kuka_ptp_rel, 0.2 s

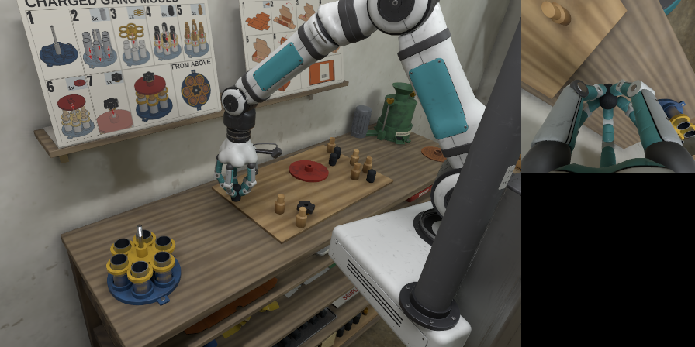R joints -33 27 107 0 46 -64, 494 281 147, 0 -1 -100, -12 99 -1, 24, tips 0 -19 147, 18 -6 146, 12 17 147, -12 17 146, -19 -6 146. Torso joints 740. Base. Camera -305 629 723, 76 -40 -52, -42 -90 7

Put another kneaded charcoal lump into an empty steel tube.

PTP_REL {A1 -5.82, A2 1.65, A3 -3.73, A4 0.29, A5 2.02, A6 5.16}
GRIP(9.2)
